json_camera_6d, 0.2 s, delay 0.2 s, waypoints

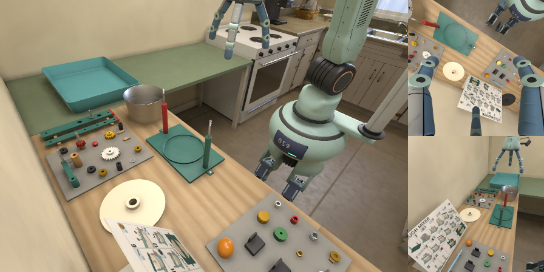R 78 -231 514, -7 76 65, 67 52 -53, 142, tips 0 -82 147, 71 41 147, -71 41 147. Base. Camera 661, 7 -76 -64
{"arm": {"position": [0.078, -0.231, 0.514], "rotation": [0.737, -0.397, 0.547, 0.672, 0.518, -0.528], "gripper": 0.142, "thumb": [0.000, -0.082, 0.147], "index": [0.071, 0.041, 0.147], "middle": [-0.071, 0.041, 0.147]}, "base": [0.000, 0.000, 0.000]}

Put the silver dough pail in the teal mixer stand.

{"arm": {"position": [0.079, -0.236, 0.516], "rotation": [0.737, -0.395, 0.549, 0.672, 0.515, -0.532], "gripper": 0.142, "thumb": [0.000, -0.082, 0.147], "index": [0.071, 0.041, 0.147], "middle": [-0.071, 0.041, 0.147]}, "base": [-0.002, -0.001, -0.002]}
